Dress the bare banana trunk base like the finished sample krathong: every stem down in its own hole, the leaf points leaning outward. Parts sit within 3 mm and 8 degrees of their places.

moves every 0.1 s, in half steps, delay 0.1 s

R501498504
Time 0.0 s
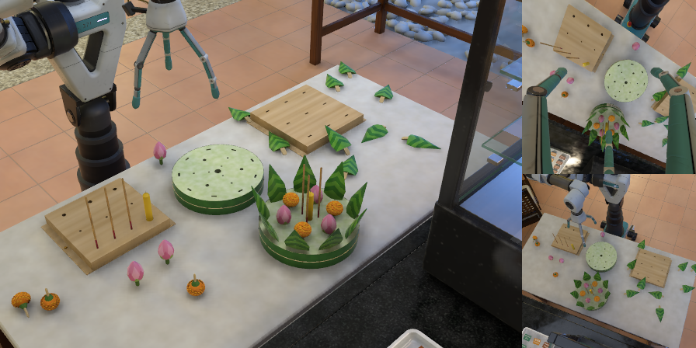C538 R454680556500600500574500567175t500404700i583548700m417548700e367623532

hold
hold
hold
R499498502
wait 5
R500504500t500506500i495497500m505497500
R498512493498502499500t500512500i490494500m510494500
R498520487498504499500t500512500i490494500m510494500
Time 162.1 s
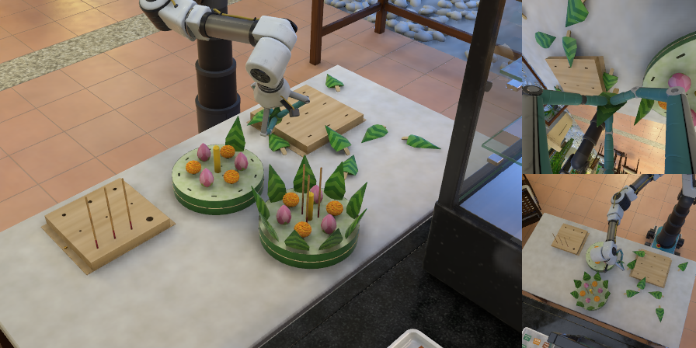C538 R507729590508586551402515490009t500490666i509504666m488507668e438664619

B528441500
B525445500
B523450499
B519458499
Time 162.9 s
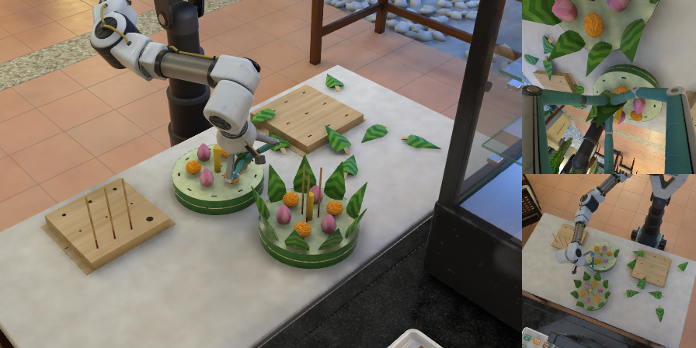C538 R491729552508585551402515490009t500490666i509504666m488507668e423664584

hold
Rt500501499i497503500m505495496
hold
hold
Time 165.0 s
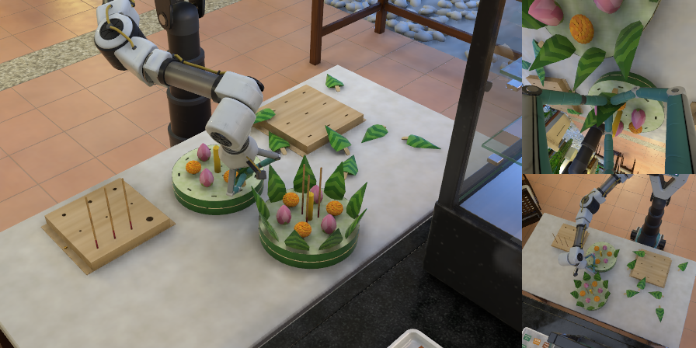C538 R492740554508585551402515491010t500490666i509504666m488506667e424666586

R499496504
hold
hold
R501498504498496506500
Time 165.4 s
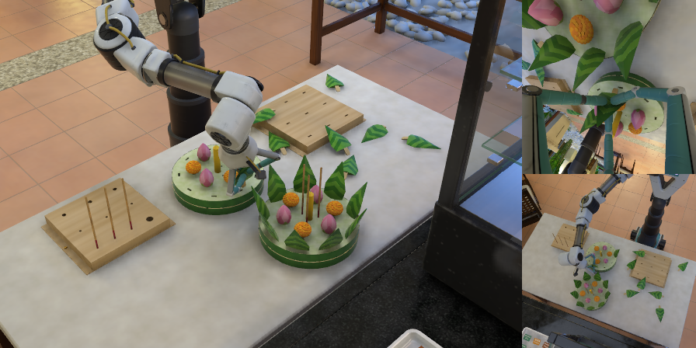C538 R492740554508586551402515491010t500490666i509504666m488506667e423666585

R499500504496492511500i496501499
R501500504495490517500
R499500504495490517500
R499500504494494513500
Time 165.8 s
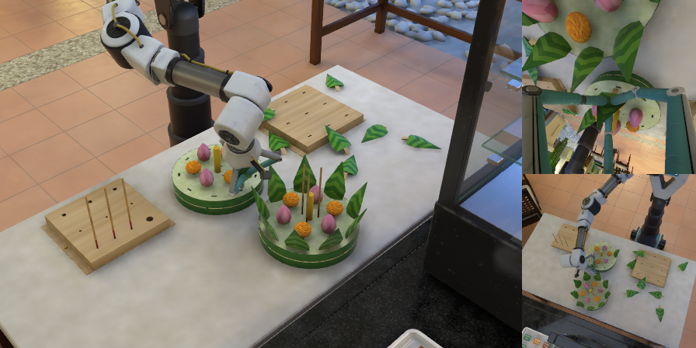C538 R491740554499587549401507486010t500490666i509505666m487506668e429665586

R498502506496496507500
hold
hold
hold
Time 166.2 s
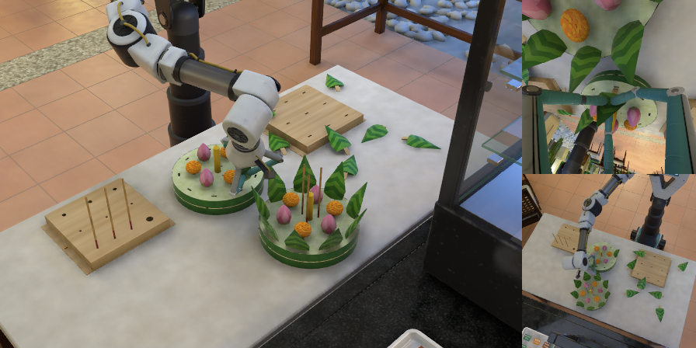C538 R491741554495588548401504484010t500490666i509505666m487506668e431665587

hold
hold
R499496504
hold
R498496506
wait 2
R499496504
hold
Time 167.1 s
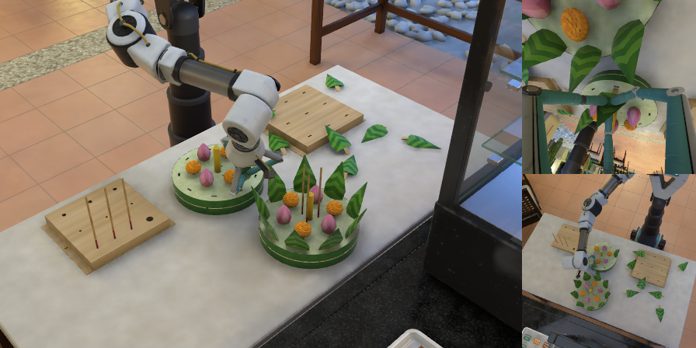C538 R491741554495588548401504484010t500490666i509505666m487506668e430665586

hold
R499498504502498499500
R499500502502494499500
R501502502503494497500
R501502502502494499500
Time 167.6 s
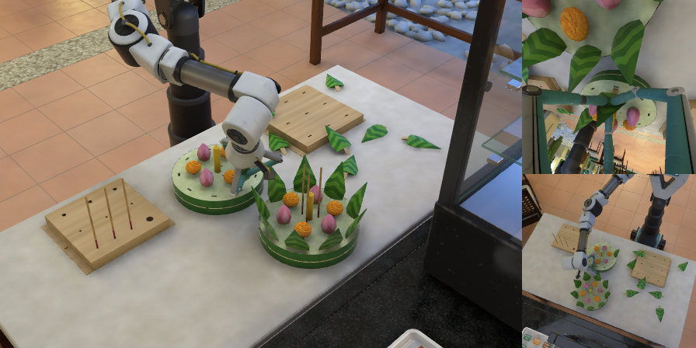C538 R491742554495587549402505482010t500490666i509505666m487506668e432664587

R499504502
R499506504
R501508504
R500510506
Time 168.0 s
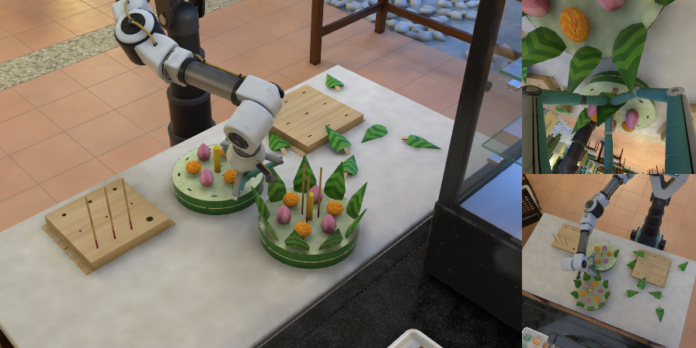C538 R491743554495587550402505480010t500490666i509505666m487506668e435664588

R499508504498500499500
R499508504
R499508504
R498508506
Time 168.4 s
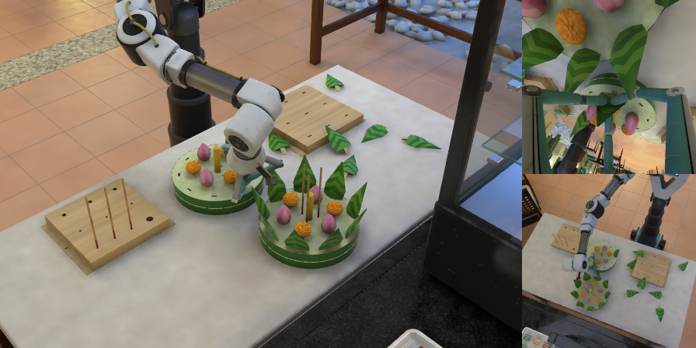C538 R491745554495587549402505480010t500490666i509505666m487506668e436665588

R498510506
R498508506
R500508506
R501506504
